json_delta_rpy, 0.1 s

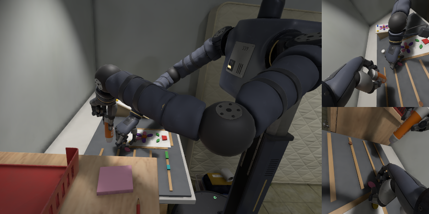R 511 -56 27, 0 1 -100, 78 62 0, 14, tips 17 26 107, 17 68 108, 6 43 74, -10 41 66, -22 39 60. L 574 48 198, 0 0 -100, -29 96 0, 22, tips 16 -31 124, 24 -68 126, 7 -67 125, -10 -43 56, -22 -42 51. Base. Camera 509 637 531, -17 -90 -40, -98 15 9

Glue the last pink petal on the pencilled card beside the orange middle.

{"right": {"position": {"x": -0.9, "y": -0.3, "z": -4.9}}, "left": {"grip": 0.07}}
